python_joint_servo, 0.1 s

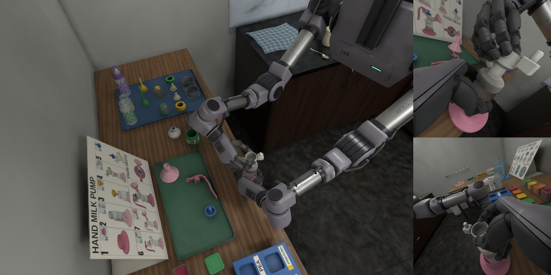R joints 47 -5 63 63 -108 -10, 553 -20 986, -67 46 -58, 56 83 1, 34, tips 16 22 124, 23 70 125, 5 71 125, -12 63 121, -32 66 109. L joints 44 -6 43 66 -92 -18, 544 -21 883, -66 -62 -42, -68 73 0, 44, tips 15 -18 124, 23 -76 125, 5 -78 125, -11 -41 63, -27 -38 57. Torso joints 454. Base. Camera 911 308 1733, -30 -53 -79, -82 57 -7
right.servo_j([0.820, -0.090, 1.094, 1.097, -1.880, -0.172])
right.gripper.move(0.034)
right.move_thumb(0.016, 0.022, 0.124)
right.move_index(0.023, 0.070, 0.125)
right.move_middle(0.005, 0.071, 0.125)
right.move_ring(-0.012, 0.063, 0.121)
right.move_little(-0.032, 0.066, 0.109)
left.servo_j([0.774, -0.108, 0.754, 1.149, -1.601, -0.322])
left.gripper.move(0.044)
left.move_thumb(0.015, -0.018, 0.124)
left.move_index(0.023, -0.076, 0.125)
left.move_middle(0.005, -0.078, 0.125)
left.move_ring(-0.011, -0.041, 0.063)
left.move_little(-0.027, -0.038, 0.057)
torso.move(0.454)
base.move(0.000, 0.000, 0.000)

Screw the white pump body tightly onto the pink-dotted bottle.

right.servo_j([0.778, -0.086, 1.171, 1.096, -1.863, -0.116])
right.gripper.move(0.019)
right.move_thumb(0.020, 0.066, 0.105)
right.move_index(0.021, 0.044, 0.116)
right.move_middle(0.005, 0.055, 0.119)
right.move_ring(-0.012, 0.059, 0.120)
right.move_little(-0.036, 0.064, 0.109)
left.servo_j([0.723, -0.107, 0.848, 1.147, -1.590, -0.272])
left.gripper.move(0.029)
left.move_thumb(0.020, -0.064, 0.106)
left.move_index(0.021, -0.050, 0.118)
left.move_middle(0.005, -0.053, 0.117)
left.move_ring(-0.011, -0.041, 0.061)
left.move_little(-0.027, -0.038, 0.055)
